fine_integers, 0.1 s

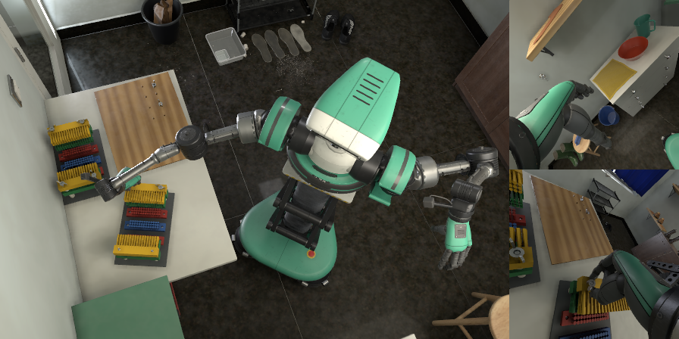R 353 -654 143, 0 -1 -100, -100 -2 0, 5, tips 7 32 123, 17 58 124, 7 44 63, -10 43 56, -22 42 51. L 198 401 482, 1 0 -100, -87 -50 -1, 96, tips 15 12 123, 21 -106 124, 4 -106 125, -13 -107 122, -28 -104 102. Base. Camera 783 -35 1766, -40 -12 -91, -43 90 7
35333,-65415,14287,22388,-21966,65,462,713,3161,12312,1727,5796,12425,692,4450,6272,-990,4315,5599,-2157,4155,5089,19816,40076,48192,-27143,15765,-131,9600,1510,1202,12308,2106,-10567,12423,400,-10621,12530,-1250,-10690,12154,-2810,-10440,10220,0,0,0

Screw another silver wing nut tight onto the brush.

35402,-65207,14134,22311,-22058,-22,301,1713,3361,12312,1527,5996,12425,592,4450,6572,-990,4215,5899,-2157,4055,5289,19767,40095,48189,-27146,15768,-137,9600,1510,1202,12308,2106,-10567,12423,400,-10620,12530,-1250,-10690,12154,-2810,-10440,10220,-2,-10,6
